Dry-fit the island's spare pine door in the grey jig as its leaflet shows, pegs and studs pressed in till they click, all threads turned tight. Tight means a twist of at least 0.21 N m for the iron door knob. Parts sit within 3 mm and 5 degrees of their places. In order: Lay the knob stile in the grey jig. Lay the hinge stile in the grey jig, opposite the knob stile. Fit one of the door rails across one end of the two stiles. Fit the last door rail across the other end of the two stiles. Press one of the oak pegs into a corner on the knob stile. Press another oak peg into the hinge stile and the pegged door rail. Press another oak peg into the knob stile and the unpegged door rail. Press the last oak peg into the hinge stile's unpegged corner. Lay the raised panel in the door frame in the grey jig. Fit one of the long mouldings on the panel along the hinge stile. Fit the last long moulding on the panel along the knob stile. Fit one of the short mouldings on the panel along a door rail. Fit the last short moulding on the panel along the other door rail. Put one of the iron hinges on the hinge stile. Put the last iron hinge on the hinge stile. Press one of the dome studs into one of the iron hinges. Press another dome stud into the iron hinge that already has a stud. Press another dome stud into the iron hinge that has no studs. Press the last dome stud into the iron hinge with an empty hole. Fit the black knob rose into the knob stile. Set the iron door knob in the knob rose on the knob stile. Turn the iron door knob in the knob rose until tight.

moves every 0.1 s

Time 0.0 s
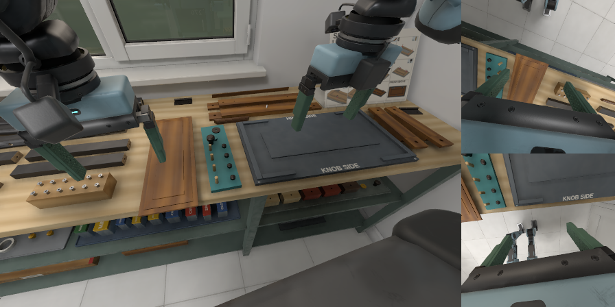C547 R545554320500600500596500529110e616515294 L457557295501600500404500472110e391515258 E483547

hold
B501498497
B505493489
B510485478
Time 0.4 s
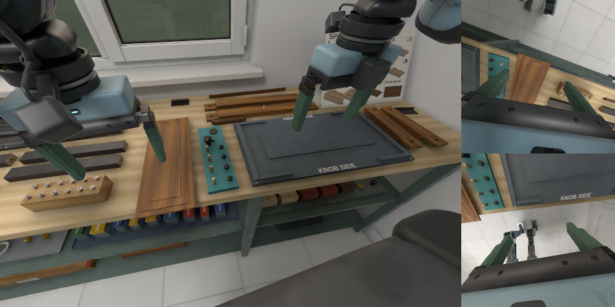C547 R545553320500600501596500529110e615516295 L458557295501600500404501472110e390515257 E483547

B515477468
B518471460
B521468454
B522467451
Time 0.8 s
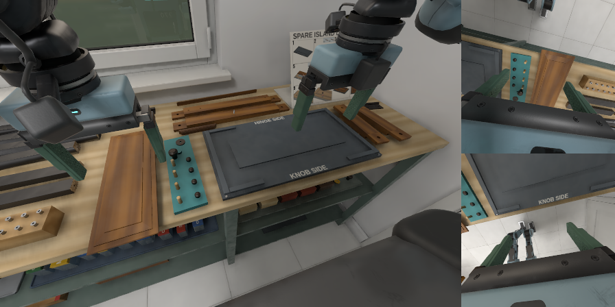C547 R545554320500600500596500529110e616515294 L457557295501600500404501472110e391515258 E483547

B521466451
B520468454
B518472460
B515477467
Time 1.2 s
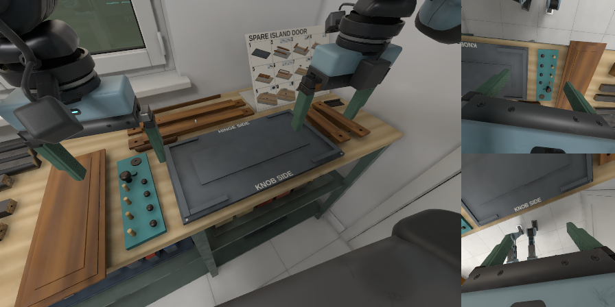C547 R544554320499600500596501529110e614515294 L457557295500600499404500472110e389515255 E483547

B510484476
B505492487
B504496492
B510493486
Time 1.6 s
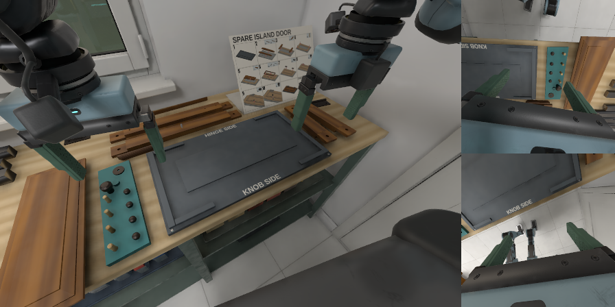C547 R544554320499600500596500529110e616516294 L457557295500600500404500472110e391515258 E483547

B520484471
B529475455
B535469445
B538467441
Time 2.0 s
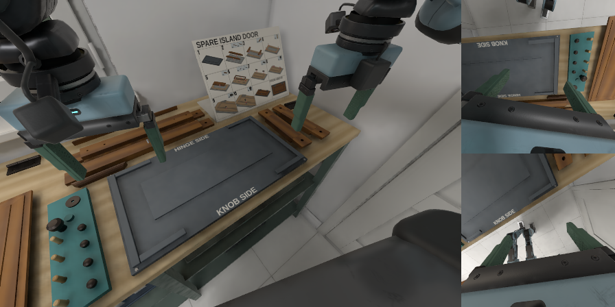C547 R545554320500600500596500529110e613515294 L457557295501600500404501472110e388515252 E483547

B538468442
B534471447
B527477457
B518485471
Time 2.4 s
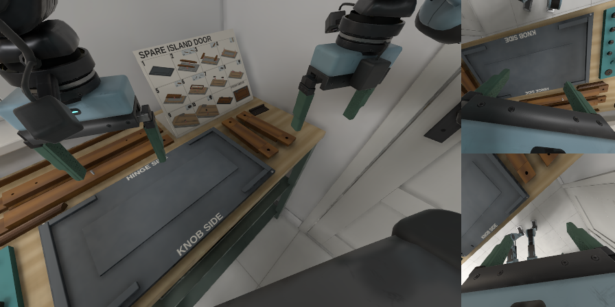C547 R544554320499600500596501529110e614515293 L457557295500600499404500472110e389514254 E483547

B508493487
hold
hold
hold
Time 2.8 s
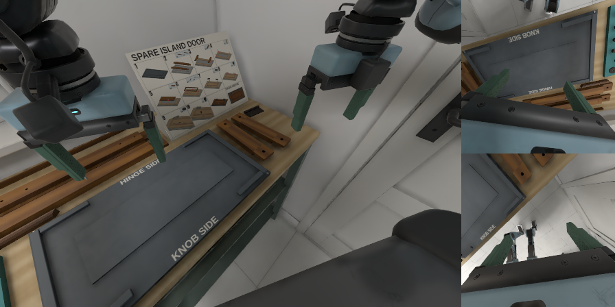C547 R545554320500600501596500529110e616515295 L457557295501600500404501472110e391515258 E483547

hold
hold
hold
hold
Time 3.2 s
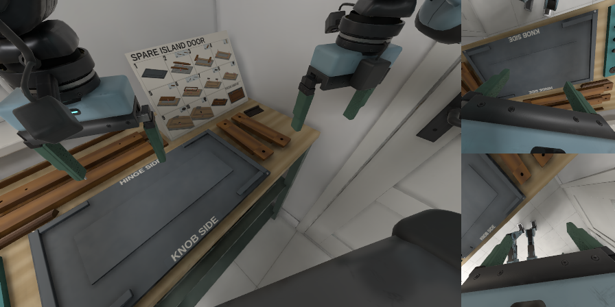C547 R545554320500600500596500529110e616515294 L457557295501600500404501472110e391515258 E483547

E507501
E527502
E552504
E567506
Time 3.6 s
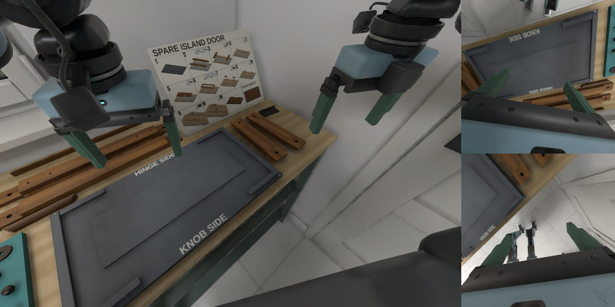C548 R555554313500600500599500517110e623515279 L466557300501600500401500484110e395514272 E490548

E560505
hold
hold
hold
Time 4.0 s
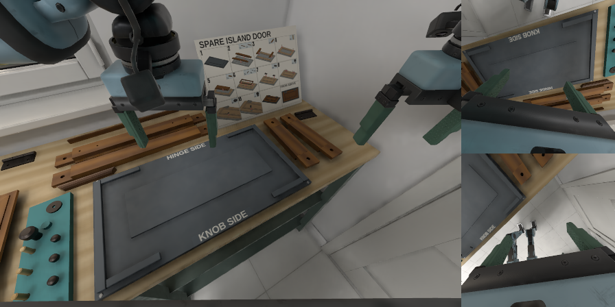C549 R568553303500600501600500500110e629515258 L478556305500600499400500501110e403514289 E500549

hold
hold
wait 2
L492507507500490500460
L482515516500480500460
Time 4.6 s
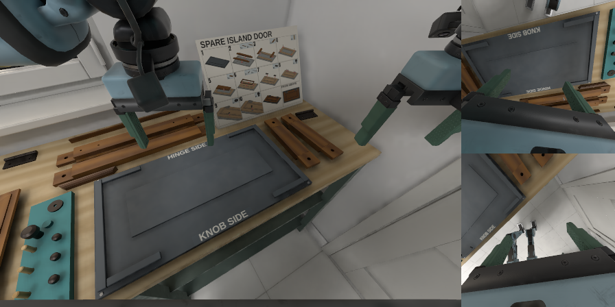C549 R569553303500600501600500500110e629515257 L476558307500600500400500492099e402515289 E500549

L473523524500470500460
L467528529500463500472
L463530532500459500500e478512491
L462531534500457500500
